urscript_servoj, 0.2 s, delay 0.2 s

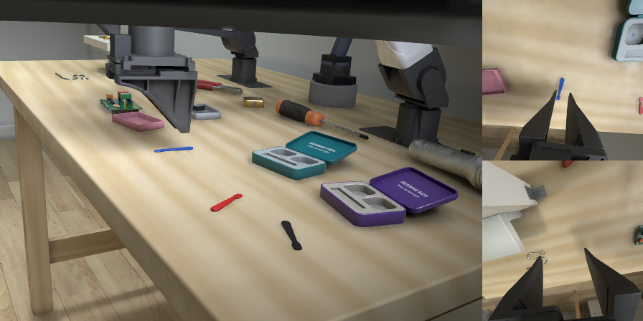R joints 1 24 76 80 91 1, 397 -296 117, 1 -2 -100, 0 100 -2, 75. L joints 9 33 80 66 91 8, 430 236 40, 2 1 -100, 2 100 1, 22. Camera 663 854 201, -44 -84 -31, -89 45 6
servoj([0.0173, 0.4203, 1.3277, 1.3876, 1.5873, 0.0139]) # right
rq_move(0) # right
servoj([0.1597, 0.5831, 1.3894, 1.1512, 1.5816, 0.1390]) # left
rq_move(180) # left

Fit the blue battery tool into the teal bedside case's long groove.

servoj([0.1694, 0.5919, 1.4528, 1.0754, 1.5815, 0.1454]) # left
rq_move(188) # left
